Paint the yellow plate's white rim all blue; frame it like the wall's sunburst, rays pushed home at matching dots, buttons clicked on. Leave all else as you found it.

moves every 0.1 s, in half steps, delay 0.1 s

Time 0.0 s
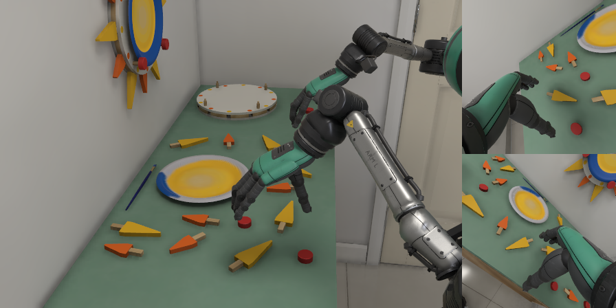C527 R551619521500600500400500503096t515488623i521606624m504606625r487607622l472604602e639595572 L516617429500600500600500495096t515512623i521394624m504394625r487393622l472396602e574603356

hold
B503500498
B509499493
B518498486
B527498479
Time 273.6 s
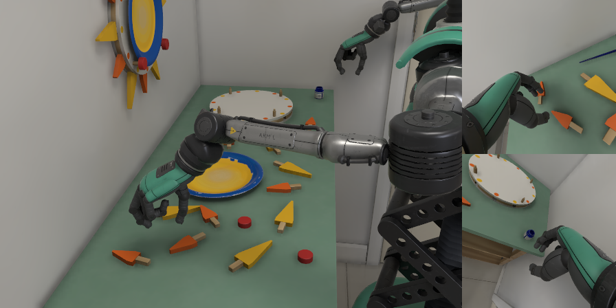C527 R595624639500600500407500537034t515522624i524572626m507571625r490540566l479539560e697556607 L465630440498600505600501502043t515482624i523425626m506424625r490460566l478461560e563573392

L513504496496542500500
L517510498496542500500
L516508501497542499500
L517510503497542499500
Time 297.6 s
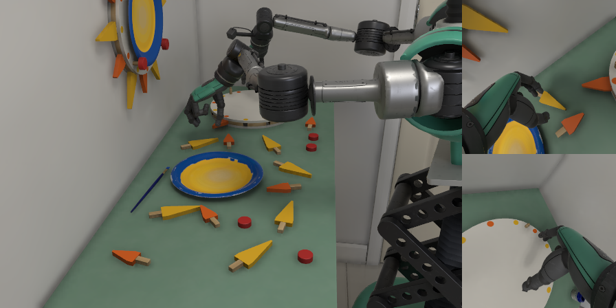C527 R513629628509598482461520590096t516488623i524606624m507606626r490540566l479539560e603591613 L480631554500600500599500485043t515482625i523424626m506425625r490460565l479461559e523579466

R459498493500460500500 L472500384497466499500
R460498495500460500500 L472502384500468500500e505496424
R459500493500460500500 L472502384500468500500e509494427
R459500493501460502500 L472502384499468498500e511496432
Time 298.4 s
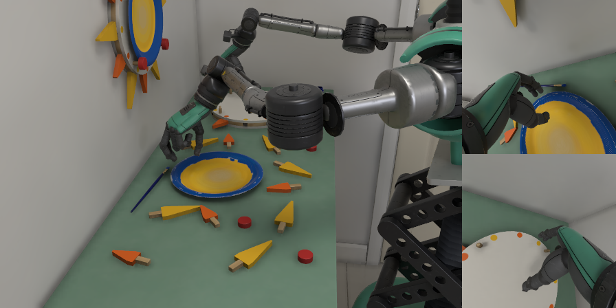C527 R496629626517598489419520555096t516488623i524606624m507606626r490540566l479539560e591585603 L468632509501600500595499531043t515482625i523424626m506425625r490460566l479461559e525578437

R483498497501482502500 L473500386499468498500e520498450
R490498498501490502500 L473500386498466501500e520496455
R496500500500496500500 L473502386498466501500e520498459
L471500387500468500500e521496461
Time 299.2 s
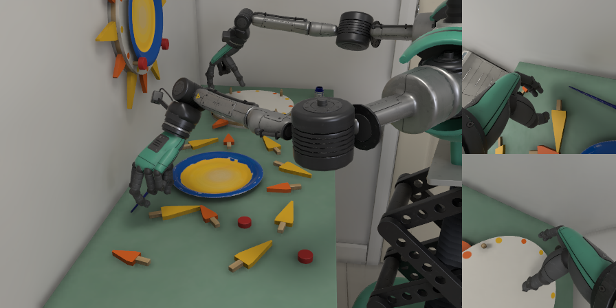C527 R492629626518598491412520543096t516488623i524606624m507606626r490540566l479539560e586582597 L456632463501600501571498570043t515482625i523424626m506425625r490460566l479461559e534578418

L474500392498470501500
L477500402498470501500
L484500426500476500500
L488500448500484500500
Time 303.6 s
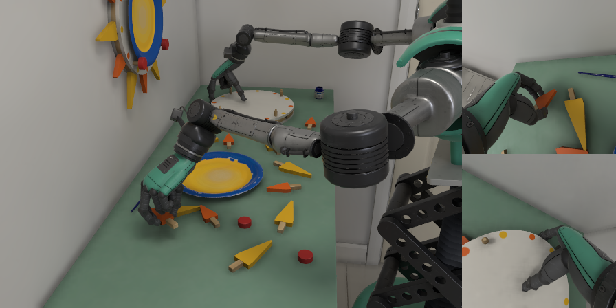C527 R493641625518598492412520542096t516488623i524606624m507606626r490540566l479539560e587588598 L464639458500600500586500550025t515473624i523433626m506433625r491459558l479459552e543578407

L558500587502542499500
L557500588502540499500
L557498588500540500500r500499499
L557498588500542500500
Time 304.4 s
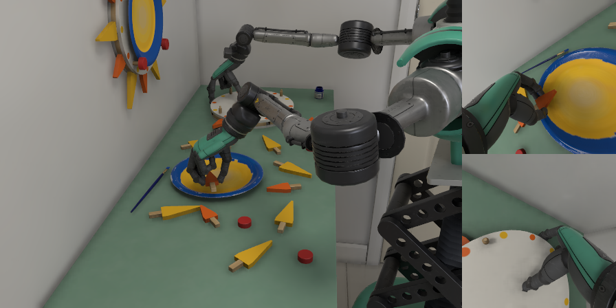C527 R493641625518598492412520542096t516488623i524606624m507606626r490540566l479539560e587588598 L487638493501600500600499495025t515473624i523433626m506433625r490458556l478458551e540579411

L557500588501542497500
L557500588502542499500
L557498588500542500500
L558498587500542500500
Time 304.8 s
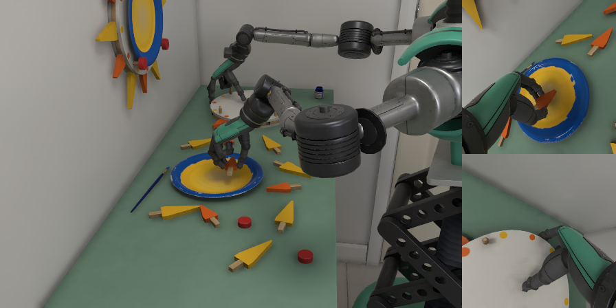C527 R493641625518598492412520542096t516488623i524606624m507606626r490540566l479539560e587588598 L498638511501600499594499467025t515473624i523433626m506433625r490458556l478458551e535580418

L558498587500540500500e472502552
L558500587502540499500e474500555
L557498588502542499500
L557500588502542499500
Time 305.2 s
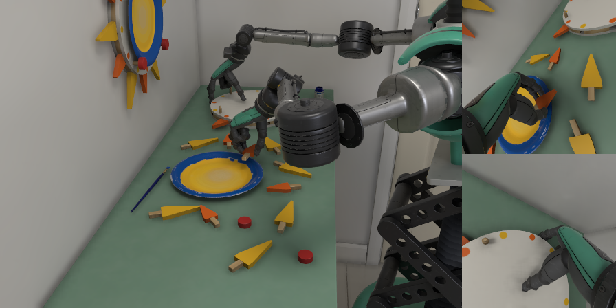C527 R493641625518598492412520542096t516488623i524606624m507606626r490540566l479539560e587588597 L510638528501600499581499441025t515473624i523433626m506433625r490458556l478458551e529581428

L556498586500540500500
L558498587500540500500e481502570
L558498587500542500500e483502571
L557498588502542499500e488500575
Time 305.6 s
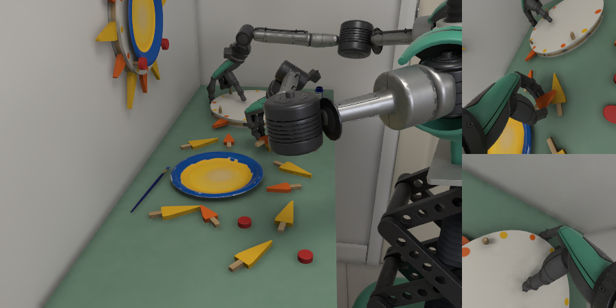C527 R493641625518598492412520542096t516488623i524606624m507606626r490540566l479539560e587588597 L522638546501600498561498421025t515472624i523433626m506433625r490458556l478458551e524582442

L557498588502540499500e491502578
L557496588502540499500e497500580
L558498587502542499500e500504578
L558498587503542501500e505504582
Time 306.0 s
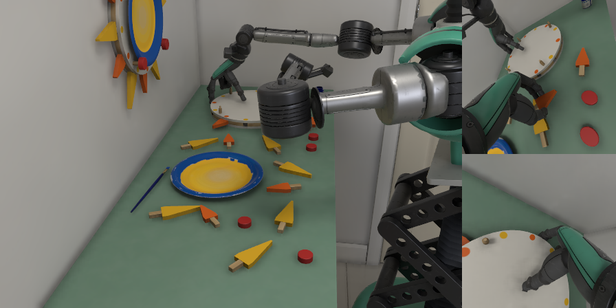C527 R493641625518598492412520542096t516488623i524606624m507606626r490540566l479539560e587588597 L533638564501600498536498407025t515473624i523433626m506433625r490458556l478458551e523582458

L557498585501540502500e510504584
L556498586500540500500e517504585
L557496588502540499500e523506584
L558500587502542499500e530508588
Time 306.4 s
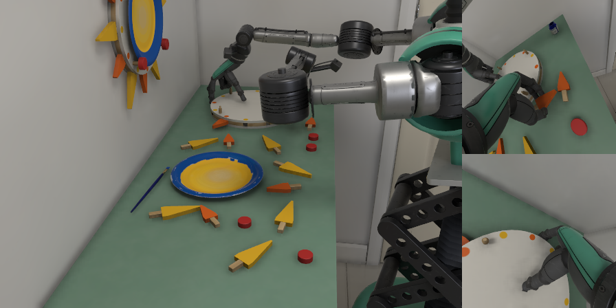C527 R492641625518598492412520542096t516488623i524606624m507606626r490540566l479539560e587588598 L545637581500600498508498400025t515472624i523433626m506433625r490458556l478458551e525583475

L558500587502542499500
L556500586502540499500
L548504579502538499500
L536514565501532502500
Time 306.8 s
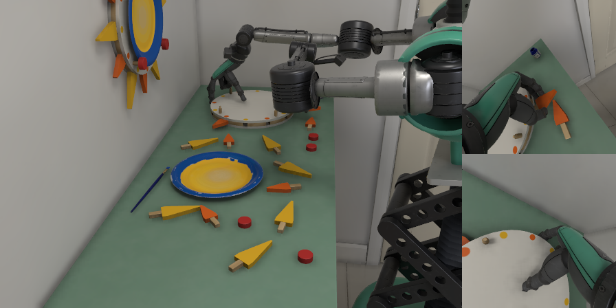C527 R493641625518598492412520542096t516488623i524606624m507606626r490540566l479539560e587588597 L556637599500600498479498402025t515472624i523433626m506433625r490458556l478458551e532585494

L514526542501520502500
L494534521
L487526506
L494510501i500504499
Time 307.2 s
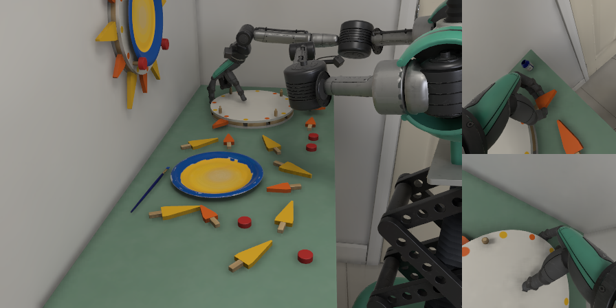C527 R493641625518598492412520542096t516488623i524606624m507606626r490540566l479539560e587588597 L560642609499600498464498407025t515472624i523433626m506433625r490458556l478458551e540589504

hold
hold
L488504499504498498500t501488497i500505499m499508497
L479508499t501487497
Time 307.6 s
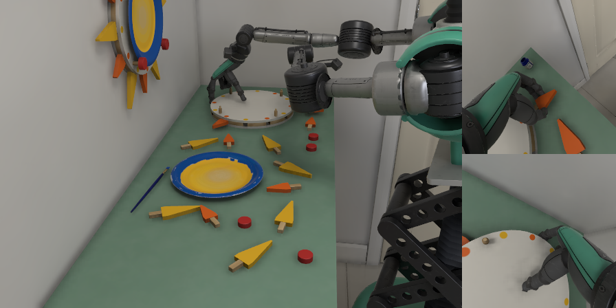C527 R493641625518598492412520542096t516488623i524606624m507606626r490540566l479539560e587588597 L560643609499600498464498407025t515472624i524433626m506433625r490458556l478458551e540590504

L479506499504498498500
L491500500
L496498500i499506498
L496500502
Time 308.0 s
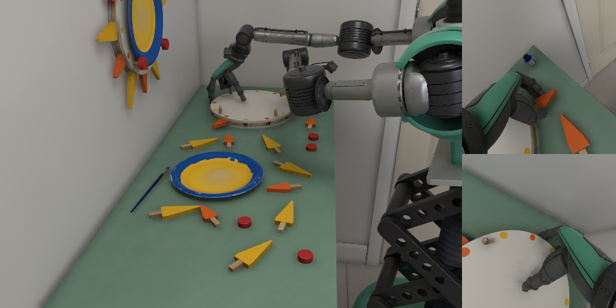C527 R492641625518598492412520542096t516488623i524606624m507606626r490540566l479539560e587588597 L556644609500600501465501406024t515472624i524433626m505433625r490458556l478458551e540591503

L492500502
L492500502
L492500502
R500500500
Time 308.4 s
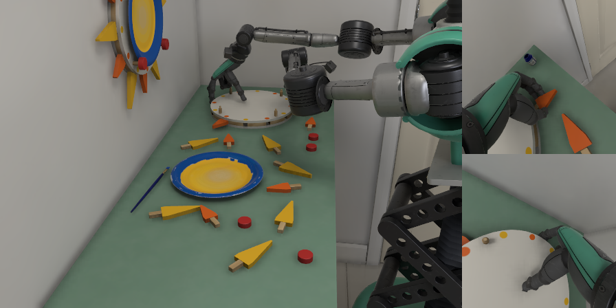C527 R493641625518598492412520542096t516488623i524606624m507606626r490540566l479539560e587588597 L555644609500600501465501406024t516473624i524433625m505434625r490458556l478458551e540591503

L496500500t497487496
hold
hold
R504500500 L493500499t498479493i499510497m500511495
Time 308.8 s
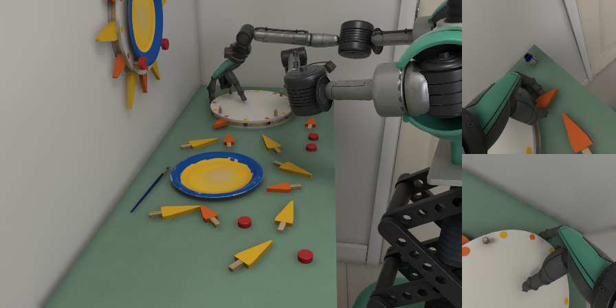C527 R493641625518598492412520542096t516488623i524606624m507606626r490540566l479539560e587588598 L555644609500600501465501406024t517472624i524433625m505434625r490458556l478458551e540591503

R511500499 L490500498t499471490i498514496m500514494
R514500497 L484500499t499471489m500515494
R514500497 L479502499r500499500
Rm499497500 L474502502t498471489
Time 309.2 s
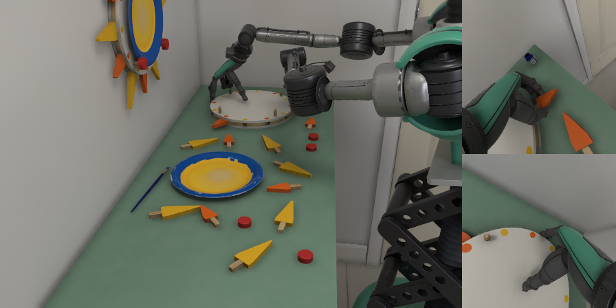C527 R494641625518598492411520542096t516488623i525609623m507609625r490540566l479539560e590590600 L555644609501600501465501406023t517471624i525433625m505434625r490458556l478458551e540591503

Ri499493503m499494501 L471502501m500516493
Ri498490504m499492501 L478500500
R506502499500500500500i498489504m499491501
R506502499i498488504m499491501 L491500500
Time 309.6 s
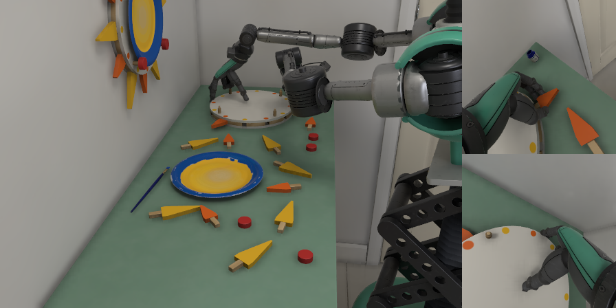C527 R495641624518598492411520542096t516488623i525612622m507611624r490540566l479539560e591590602 L552644609501600501465501406023t518471624i525433625m506434625r490457556l478458551e540591503

Ri498487504m499490501 Lt496471489
R506500499499500498500i498487504m499490502
Ri498487504m500490502
Ri499487504m500489502
